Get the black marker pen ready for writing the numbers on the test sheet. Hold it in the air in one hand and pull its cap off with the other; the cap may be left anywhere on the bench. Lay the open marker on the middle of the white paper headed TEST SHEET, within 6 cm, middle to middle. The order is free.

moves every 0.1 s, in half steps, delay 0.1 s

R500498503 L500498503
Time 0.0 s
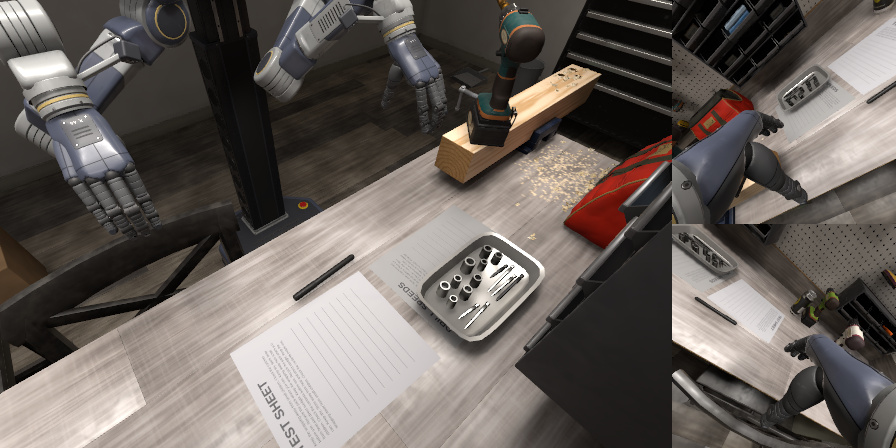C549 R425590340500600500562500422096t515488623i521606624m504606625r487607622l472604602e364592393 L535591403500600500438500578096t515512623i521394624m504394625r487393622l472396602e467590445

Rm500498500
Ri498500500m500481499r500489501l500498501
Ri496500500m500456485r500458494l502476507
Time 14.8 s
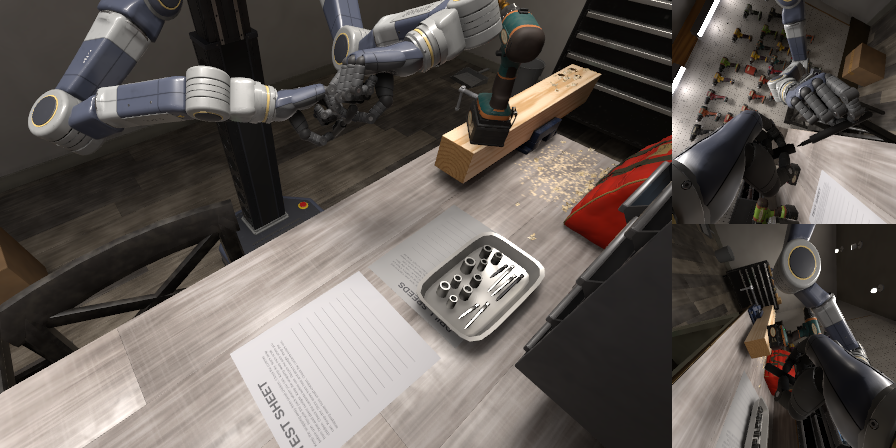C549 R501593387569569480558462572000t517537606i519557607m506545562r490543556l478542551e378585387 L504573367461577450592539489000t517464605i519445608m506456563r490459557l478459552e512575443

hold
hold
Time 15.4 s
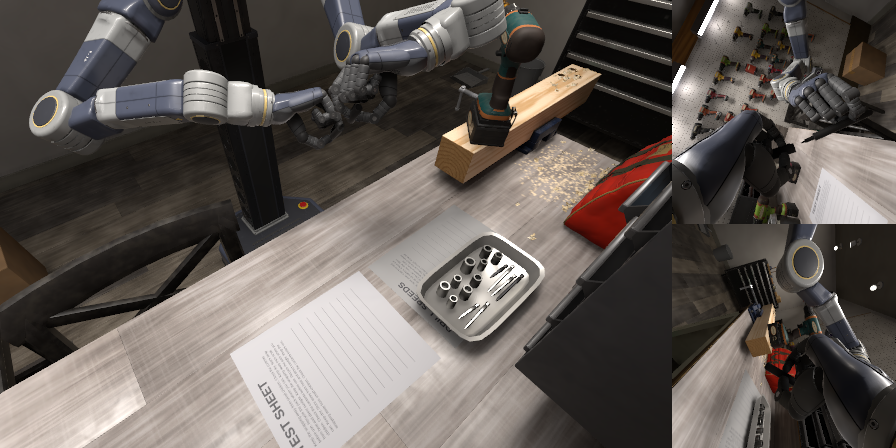C549 R498595384568570480561460568000t517536606i519557607m506545562r490543556l478542551e376587389 L507573367462578450592539491000t517465605i519445608m506455562r490457556l478458551e513575443

R492524440521532506500t501514491i503486491 L522544510517486501500t503487493i503514490
R500526433524538509500i503487492e498488493 L520554511522482502500t503488494
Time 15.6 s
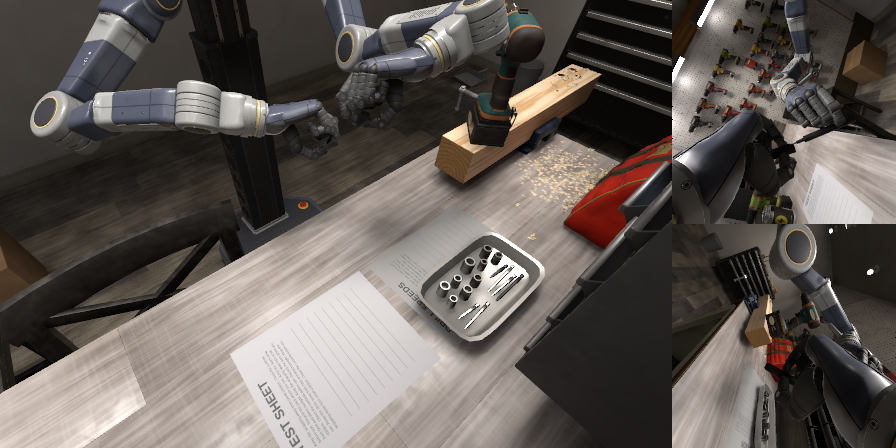C549 R497597378565573478567457560000t517536606i519557607m506545562r490543556l478542551e376587390 L509577367464580452592539496000t517465605i519445608m506455562r490457556l478458551e514575443

R502528430525540510500t501513492i502488492e503480484 L517556511524480502500i503513491
R505528430527540508500e508478481 L514558511524478502500t502489495
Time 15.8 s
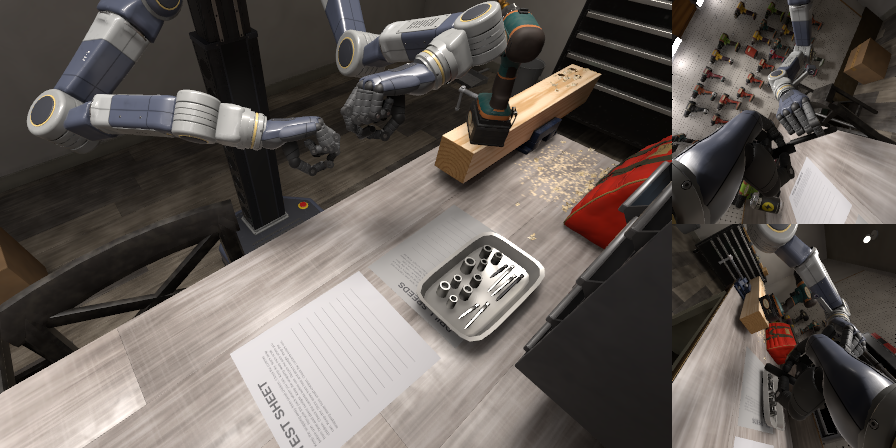C549 R497601368558578476579454541000t517536606i519557607m506545562r490543556l478542551e375585389 L511585369467585458591540509000t518465605i519445608m506455562r490457556l478458551e514580446

R506528428527540508500t501512493e513476477 L512558510523478500500t501489495
R508530429525540510500i501488493e518474474 L511556509523480500500
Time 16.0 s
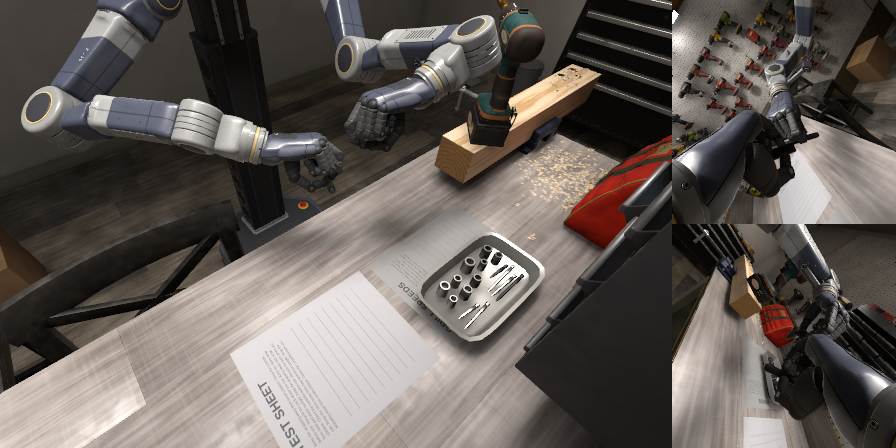C549 R498605360551582476585454524000t517537606i521557607m506545562r490543556l478542551e376583386 L513592370470588464590539521000t518465605i519445608m506455562r490457556l478458551e513584448

R509530428525540510500i500489493e524474470 L510558510523480500500
R511532429527540508500e529474470 L510560510523480500500i503512492
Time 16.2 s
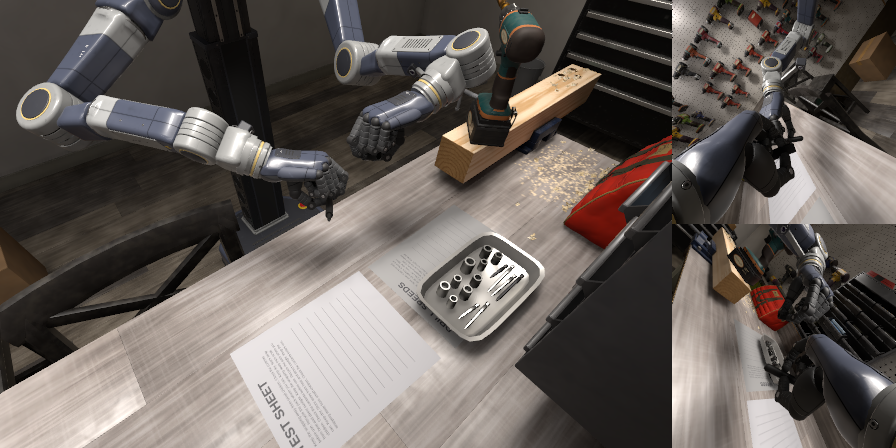C549 R498609351545587478589455506000t516536606i518557608m506545562r490543556l478542551e379580383 L514599371473591470588536531000t518465605i519445608m506455562r490457556l478458551e512586449

R511532429527540508500e534478473 L510560510523480500500
R511532429525540507500e543484475 L511558509523480500500
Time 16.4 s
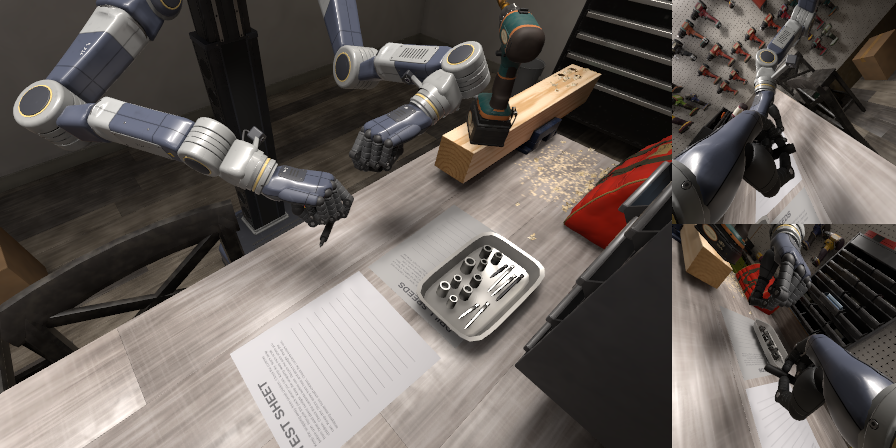C549 R499612345540589480590458492000t516536606i519557608m506545562r490543556l478542551e380578382 L515604371474593475586534538000t518465605i519445608m506455562r490457556l478458551e512588450

R512534430527542508500 L509558508523480500500
R512536430527542508500 L508560509524478502500
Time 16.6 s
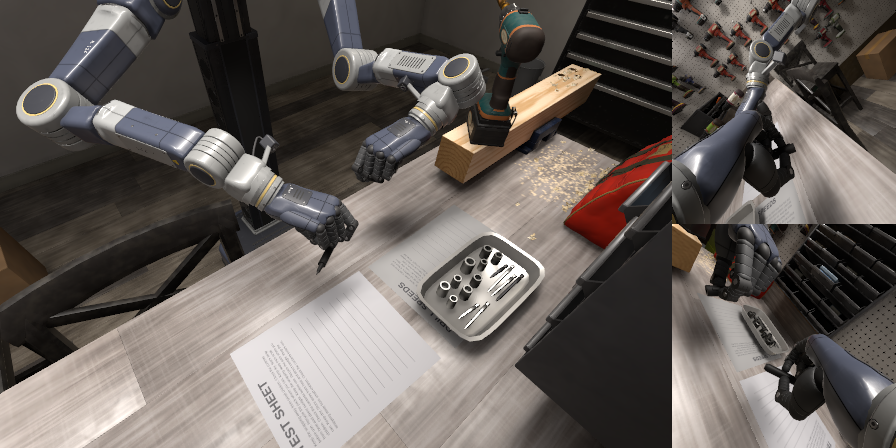C549 R500617335533593485588464469000t516536606i519557608m506545562r490543556l478542551e387576378 L517612372476596483581529550000t518465605i519445608m506455562r490457556l478458551e512591452

R511538432525540510500 L508560509524478502500
R511540432525540510500 L508560509523480500500t502490496i503512491
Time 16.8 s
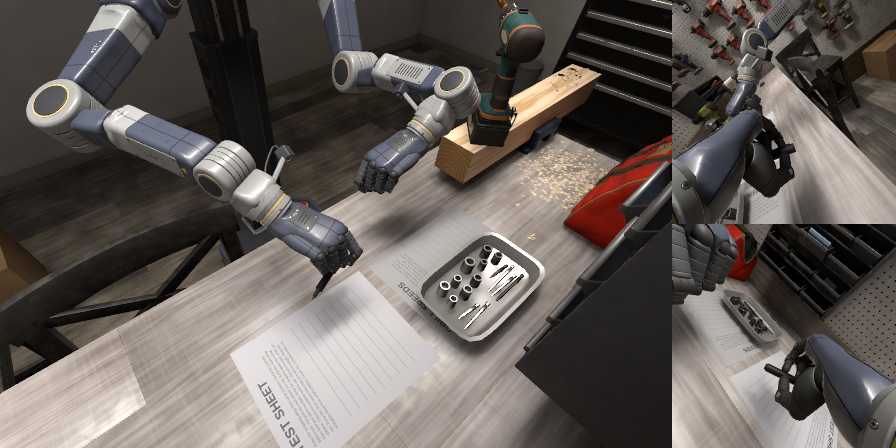C549 R501620329529595488584469457000t516536606i519557608m506545562r490543556l478542551e390576377 L517618373476596488578526558000t518465605i519445608m506455562r490457556l478458551e511592453

R513542433527542508500 L507560508522480502500
R511546435527542508500e581488488 L508560506522480502500
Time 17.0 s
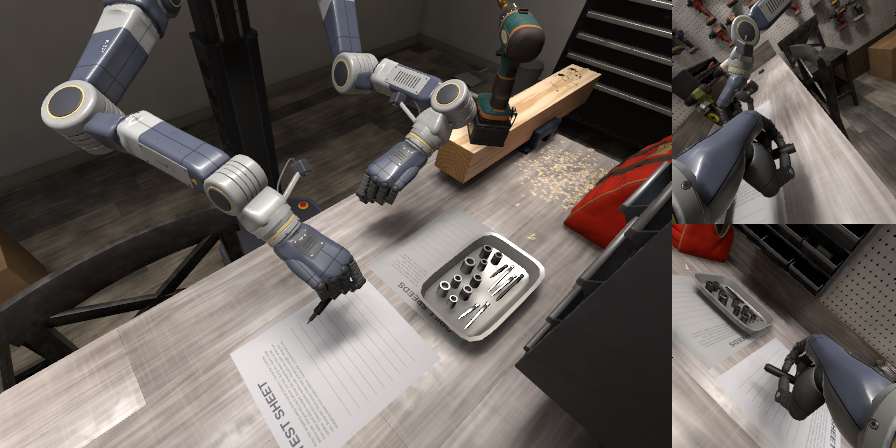C549 R502626320523597496575479438000t516537606i519557608m506545562r490543556l478542551e401575374 L518626374476597497571520567000t518465606i519445608m506455562r490457556l478458551e511593454

R510548439525540510500e587484493 L508558506523480500500
R510546449522534508500 L505552507518484499500
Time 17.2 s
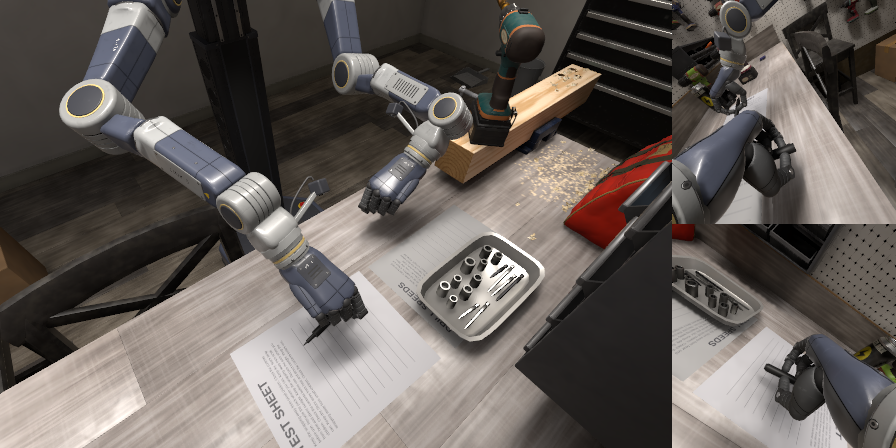C549 R503632312520598503565489425000t516537606i519557608m506545562r490543556l478542551e411573373 L519633374476597504566513574000t518465606i519445608m506455562r490457556l478458551e512593454

R509544463518528507500 L502546507513488500500
R506538477512520504500 L501536506508492499500
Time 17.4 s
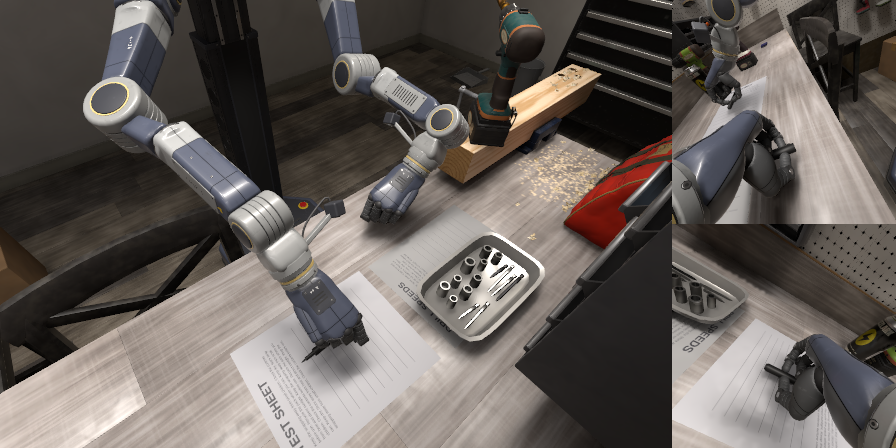C549 R504637308518598508557496418000t516537606i519557608m506545562r490543556l478542551e420573374 L520639375475597508562509578000t518465606i519445608m506455562r490457556l478458551e512594455

R503532487506512502500 L499526504
R498522496 L500516503500498500500
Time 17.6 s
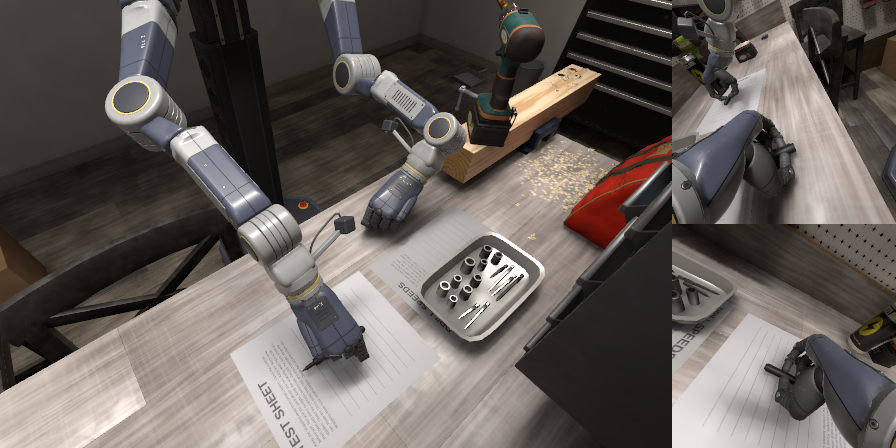C549 R505641306518598510553499415000t516537606i519557608m506545562r490543556l478542551e425574375 L520642375476597510561508579000t518465606i519445608m506455562r490457556l478458551e512594455

R499512502 L500508503
Rt502511494 L499500502500500500500
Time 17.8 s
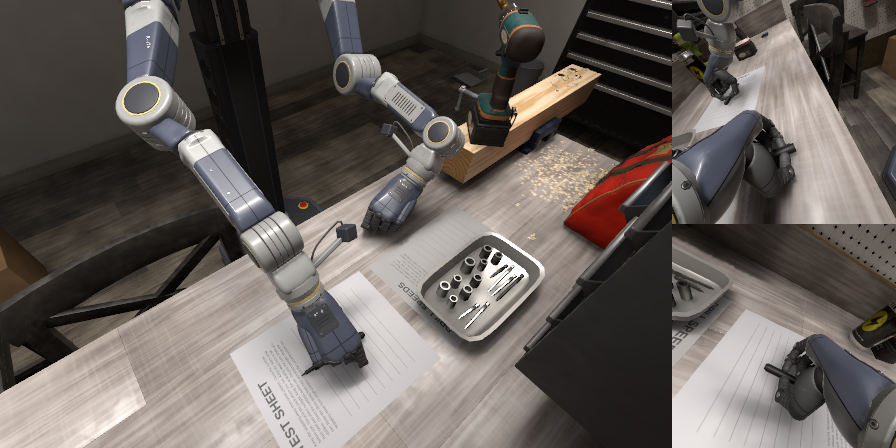C549 R505642305518598510552499415000t516537606i519557608m506545562r490543556l478542551e426574376 L520643375475596510560508579000t518465606i519445608m506455562r490457556l478458551e512594455

hold
hold
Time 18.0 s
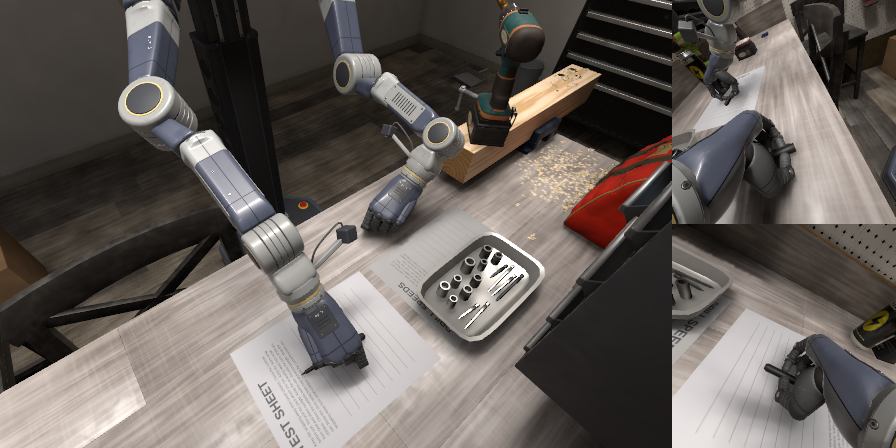C549 R505643305518598510553499415000t517536606i519557608m506545562r490543556l478542551e427574376 L520643375475596510561508579000t518465606i519445608m506455562r490457556l478458551e512594455

hold
L499498504
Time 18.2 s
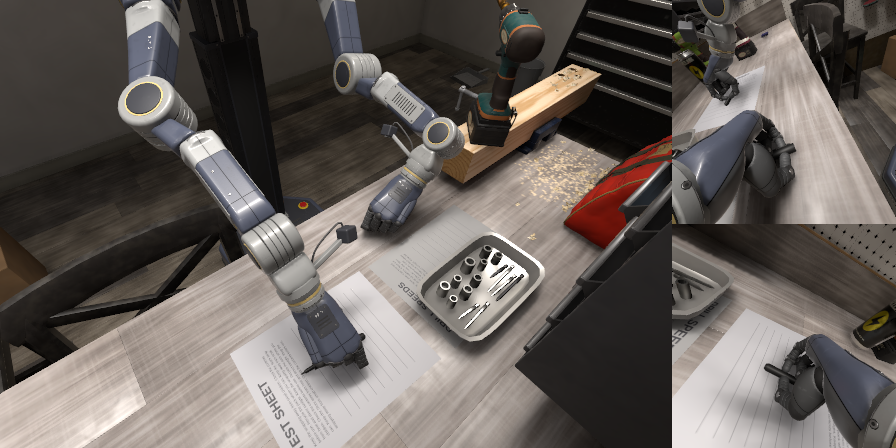C549 R505643305518598510553499415000t517536606i519557608m506545562r490543556l478542551e427574376 L520643375475596510561507579000t518465606i519445608m506455562r490457556l478458551e512593455

hold
R497496507
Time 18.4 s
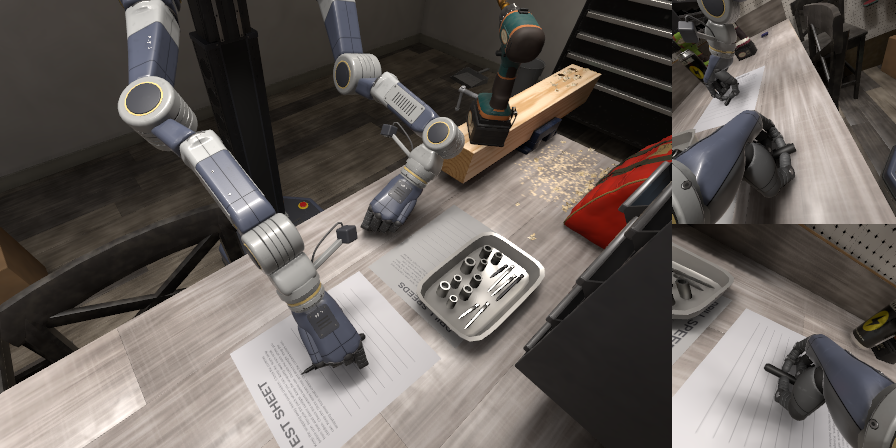C549 R505643305518598510553499415000t517536606i519557608m506545562r490543556l478542551e427574376 L520643375475596510561508579000t518465606i519445608m506455562r490457556l478458551e512594455

hold
hold
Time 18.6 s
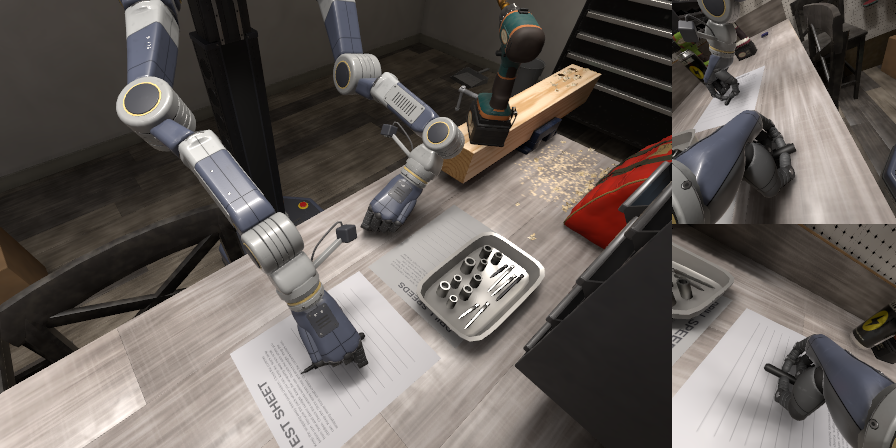C549 R504643306518598510552499415000t517536606i519557608m506545562r490543556l478542551e426574376 L520643375475596510561508579000t518465606i519445608m506455562r490457556l478458551e512594455

hold
R499498504502502501500t501506497i501494496 Lt500495498i501507496
Rt499500500i500499500 L499498504502500501500t499500500i500501500
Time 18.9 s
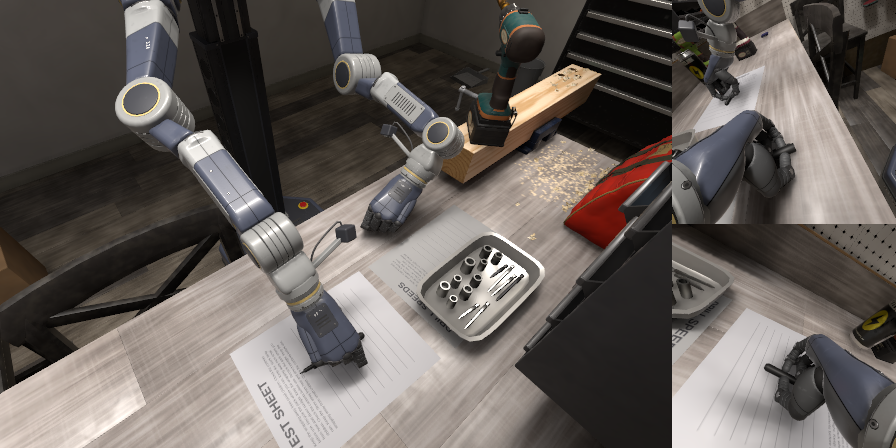C549 R504643306517598510552499415000t517536606i519557608m506545562r490543556l478542551e426574376 L520643375475596510561508579000t518465606i519445608m506455562r490457556l478458551e512594455

R500496503t500498500i500501500 Lt500502500i500499500
Rt500499500 Lt500501500i500500499
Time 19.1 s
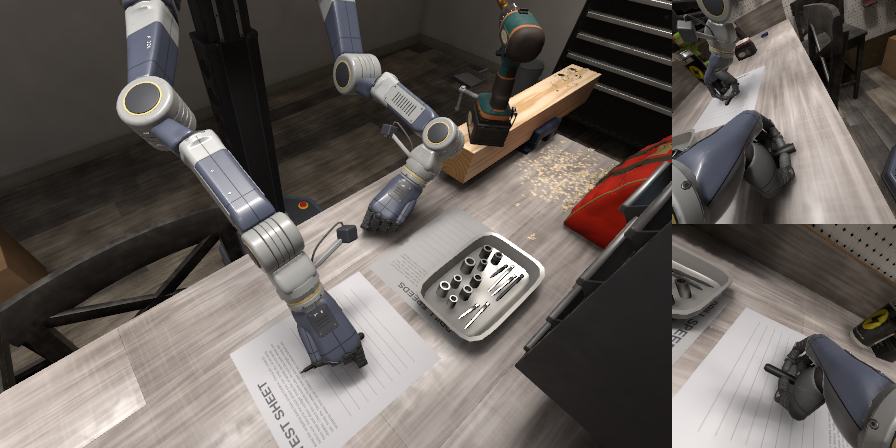C549 R504643306517598510552500414000t517536606i519557608m506545562r490543556l478542551e426574376 L520643375475596510561507579001t518466606i518444608m506455562r490457556l478458551e512593455

R499496504t501498500i500502500 L499496504t501502500i500500499
R498494506t501500500i500501500 L499494504t500501500
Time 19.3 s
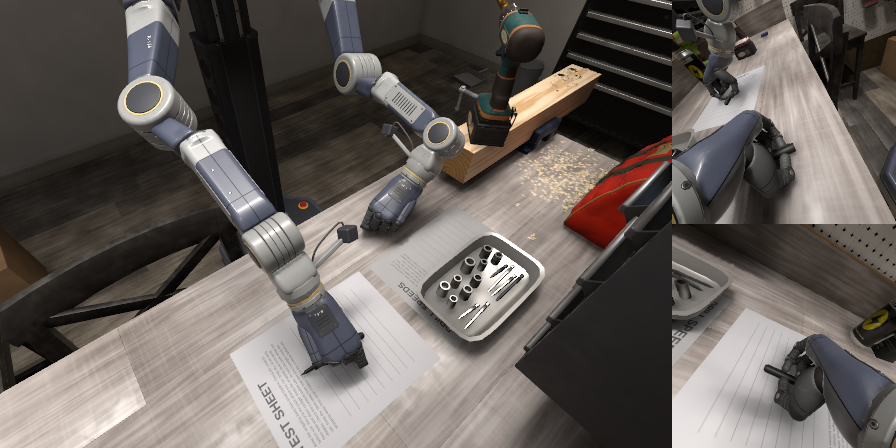C549 R505643306517598511552500414002t517535606i519558608m506545562r490543556l478542551e427574376 L520643375475596510561507579003t518467606i518443608m506455562r490457556l478458551e512593455

R496486505t500492500i499509500m500499503r500499502l500499501 L497488503t500509501i499489499m500501503r500502502l501501502
R498476506t500496500i499505500m500499506r500498504l500499504 L497480503t500506500i499491499m500501505r500502504l500501504
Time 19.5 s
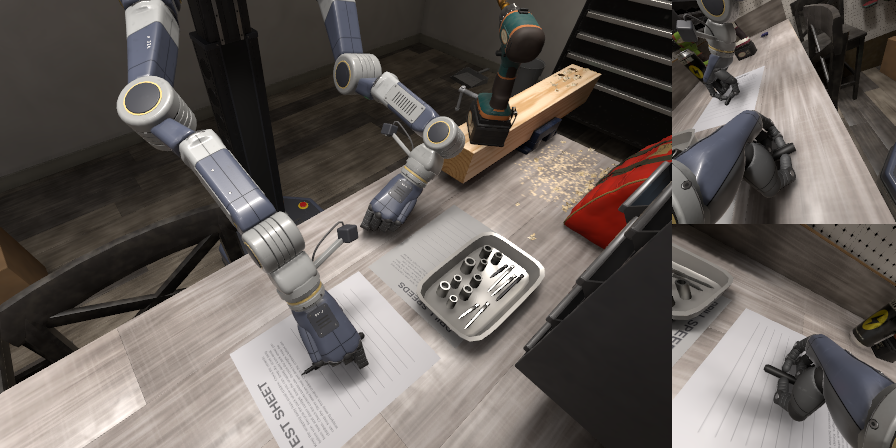C549 R504643306517598510552500414003t517534606i519559608m506545562r490543556l478542551e426574376 L520643375475596510561507579004t518468606i518443608m506455562r490457556l478458551e512594455

R495456509t499489501i498511500r500499503l500499503 L498462506t499512501i499486499m500502507l501503504
R489434517t499491501i498509500m500500506r500499507l501499505 L498444509t499507500i499491500m500501507r500501506l501501505
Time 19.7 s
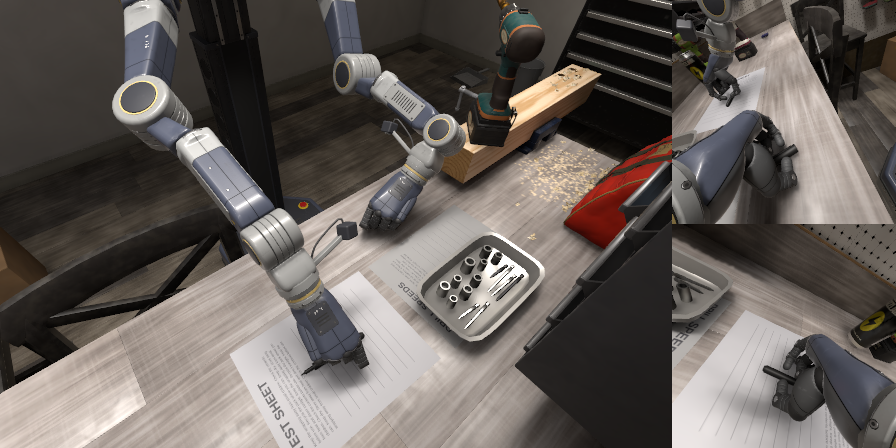C549 R504639306517598511552500414010t517529606i518565608m506544567r490541559l478541554e423572374 L519640376475596510561507579014t518474606i517434607m506456566r490459558l478459553e512594455

R479418532m500500506r500499505e438466478 L497428516t499504500m500500506r500501505l500500503
R469416545m500499505r500499505l501499504e428464481 L497420523m500500504l500500503
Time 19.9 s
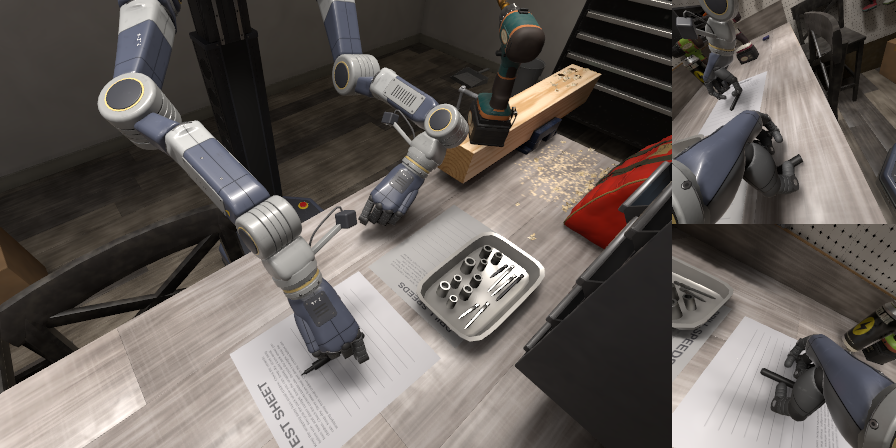C549 R504633307517598510552500414018t517524607i517570608m506544569r490541561l478540555e420571373 L519635376475596510561507579021t517479607i517429607m506457569r490459560l478461555e511594455

R464426551l500500502e433472487 L495424529r500500502
R466440552l500500502e440480495 L493436531m500500501r500500502l501500502
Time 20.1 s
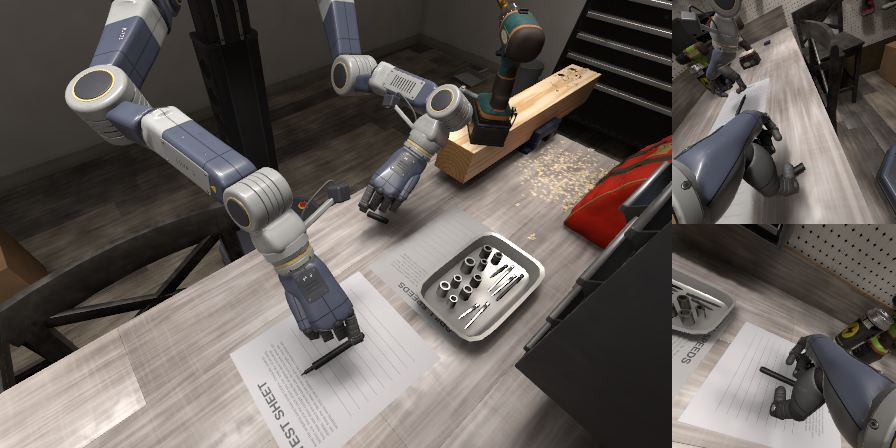C549 R500624312517598510552499414022t516521607i517573608m506544573r490540565l479539558e411567371 L519626378475596510561507579023t517480607i517427607m506456573r490460564l478460557e510595455

R473456543m500500501l500500501e454484499 L494452526m500500501r500500502
R481472533 L495468522l501500501
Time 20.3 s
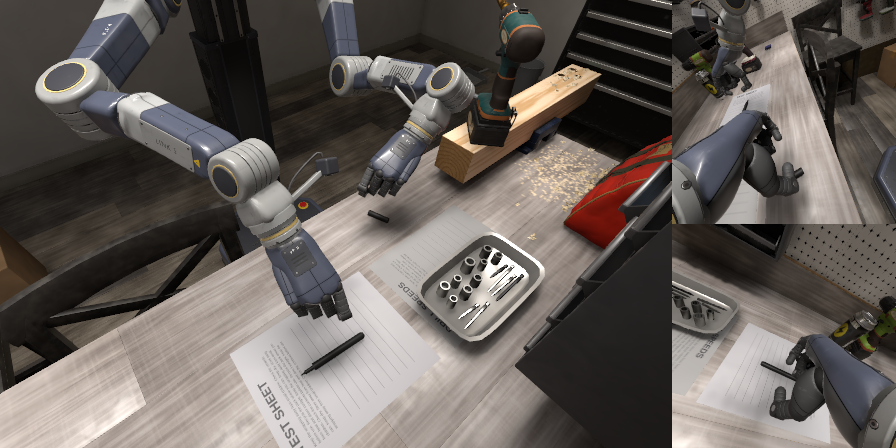C549 R496618317517598510552499414022t516521607i517573608m506543574r490540566l479539559e403564370 L518619381475596510560507579023t517479606i517427607m506457573r490460564l478461558e510596456

R491486518 L499484514
L501494506
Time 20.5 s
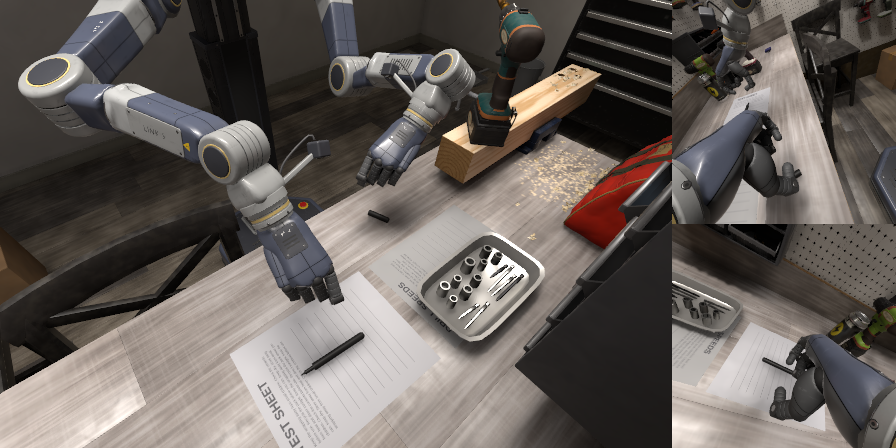C549 R494614321517598510552500414023t516521607i517573608m506543574r490540566l479539559e399563371 L518615384475596510560507579023t517479606i517427607m506457574r490460566l479460559e509596456

R500498503
hold
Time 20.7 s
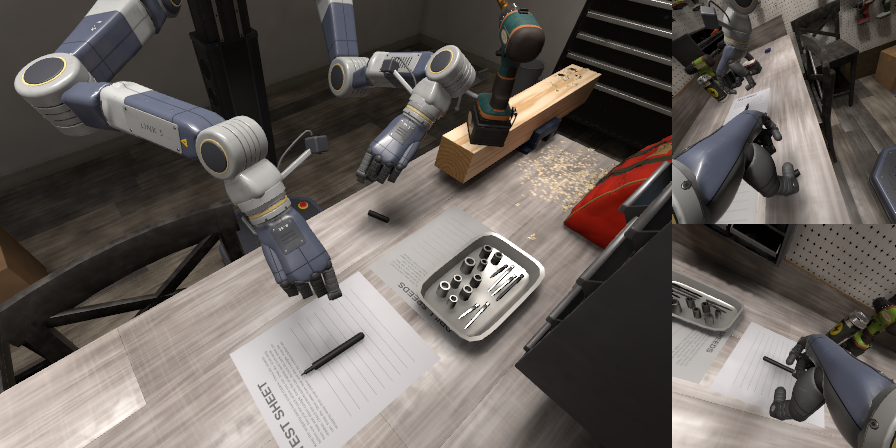C549 R494614321517598510552500414023t516521607i517573608m506543574r490540566l479539559e398563371 L518614384475596510561507579023t517479606i517427607m506457574r490460566l479461559e509596456

hold
hold
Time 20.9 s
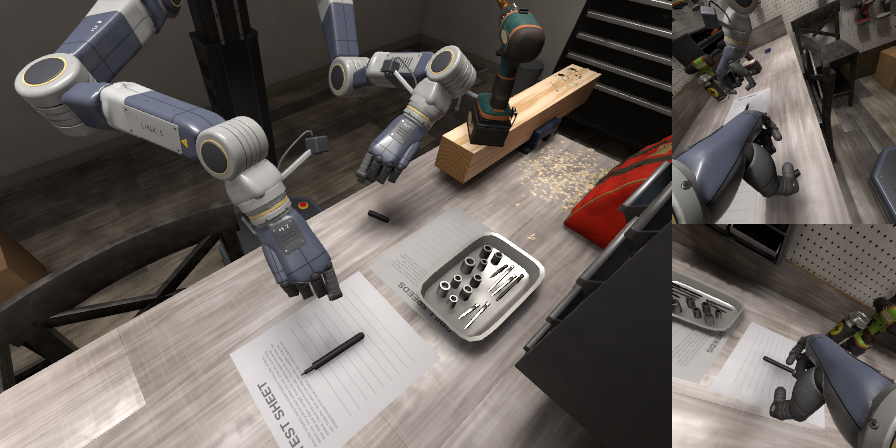C549 R494614321517598510552500414023t516521607i517573608m506543574r490540566l479539559e398563371 L518614384475596510561507579023t517479606i517427607m506457574r490460566l479461559e509596456

hold
hold
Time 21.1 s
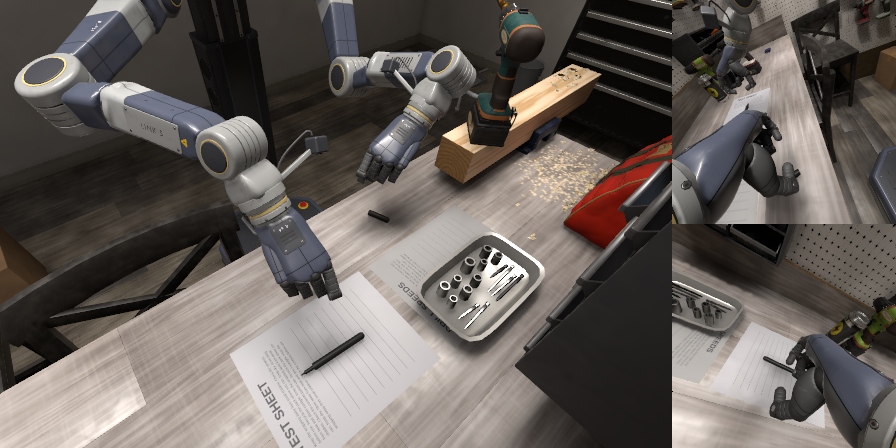C549 R494614321517598510552500414023t516521607i517573608m506543574r490540566l479539559e398563371 L518614384475596510561507579023t517479606i517427607m506457574r490460566l479461559e509596456

hold
hold
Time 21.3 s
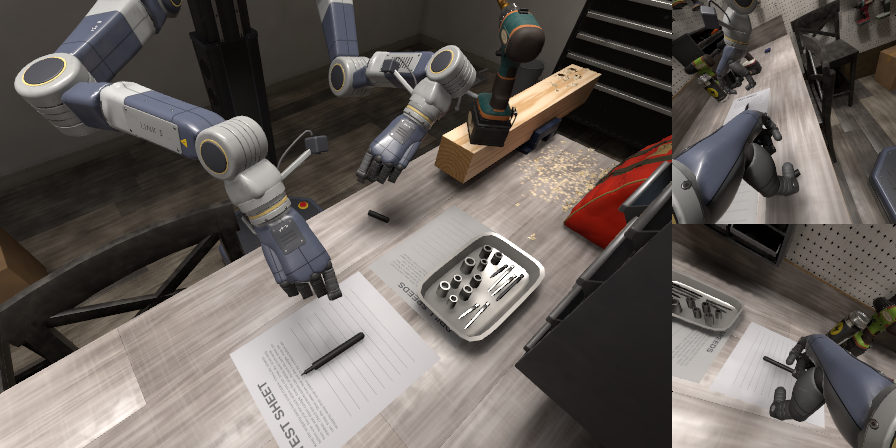C549 R494614321517598510552500414023t516521607i517573608m506543574r490540566l479539559e398563371 L518614384475596510561507579023t517479606i517427607m506457574r490460566l479461559e509596456

hold
hold
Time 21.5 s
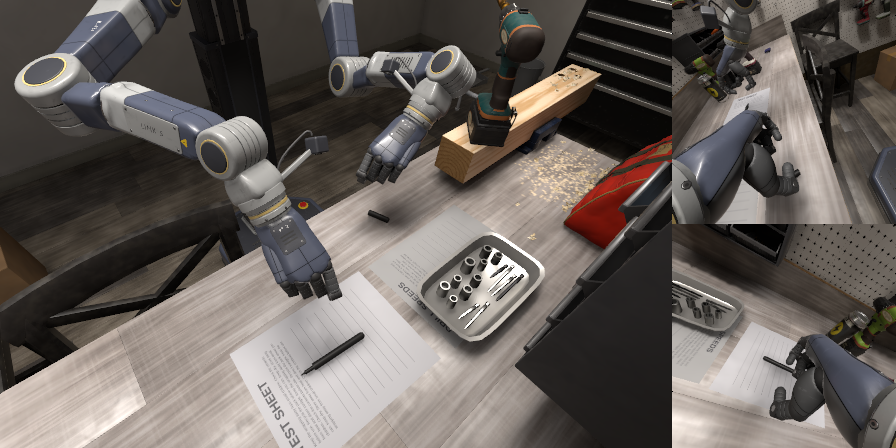C549 R494614321517598510552500414023t516521607i517573608m506543574r490540566l479539559e398563371 L518614384475596510561507579023t517479606i517427607m506457574r490460566l479461559e509596456

done
